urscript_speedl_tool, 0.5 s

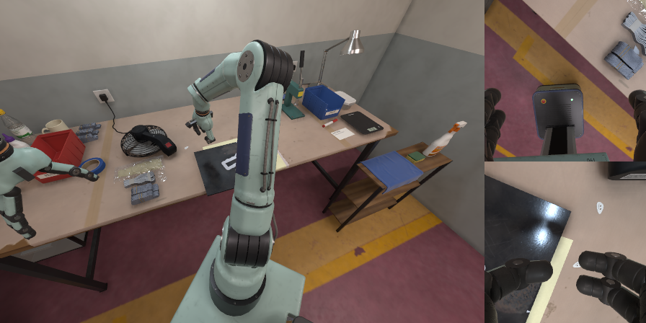R -196 586 711, -15 96 25, -62 -29 73, 27, tips 0 -25 159, 15 24 160, -15 24 160. L -503 437 252, 0 100 0, 41 0 91, 152, tips 0 92 177, 15 -91 178, -15 -91 178. Camera 704, 0 74 67, 100 0 0

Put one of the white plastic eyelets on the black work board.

speedl(in_tool([0.038, 0.001, 0.005, 0.07, 0.09, -0.07]), a=5) # right
rq_move(210) # right
set_thumb([0.000, 0.000, 0.000]) # right
set_index([0.000, 0.000, 0.000]) # right
set_middle([0.000, 0.000, 0.000]) # right
speedl(in_tool([0.000, 0.000, 0.000, 0.00, 0.00, 0.00]), a=5) # left
rq_move(0) # left
set_thumb([0.000, 0.000, 0.000]) # left
set_index([0.000, 0.000, 0.000]) # left
set_middle([0.000, 0.000, 0.000]) # left
